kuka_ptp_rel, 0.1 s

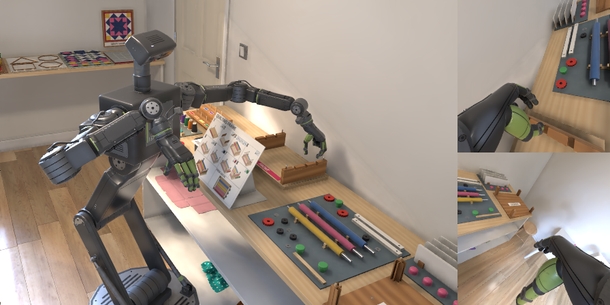R joints 96 70 -63 129 -101 97 -120, 398 -265 1173, 1 -1 -100, 100 -8 1, 96, tips 15 -12 123, 21 106 124, 4 106 125, -13 107 122, -28 104 102. L joints 67 74 -68 71 79 -56 14, 517 567 967, -7 -6 -100, -96 -26 8, 37, tips 15 -21 124, 24 -73 126, 6 -73 126, -10 -41 66, -22 -39 59. Torso joints 462. Base. Camera 1110 -1236 1857, -44 78 -44, 85 52 6

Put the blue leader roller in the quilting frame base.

R: PTP_REL {A1 0.09, A2 -0.15, A3 0.02, A4 0.10, A5 0.02, A6 0.17, A7 0.19}
L: PTP_REL {A1 -0.06, A2 0.06, A3 0.02, A4 -0.09, A5 0.16, A6 0.09, A7 -0.17}
SET_base({forward 14.3, left -17.2, turn_left 0.02})
